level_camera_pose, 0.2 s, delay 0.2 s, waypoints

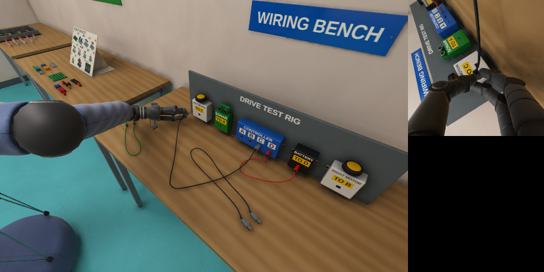R -116 568 801, 96 15 22, -25 81 52, 0, tips 0 -9 175, 15 15 178, -15 -1 173. Base. Camera 648, -1 67 74, 100 1 0
R471642450596515522475581552000t500500500i500500500m500500500 B500500500

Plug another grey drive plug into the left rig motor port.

R472642450597514519478583551000t500509497i500482493m500499500
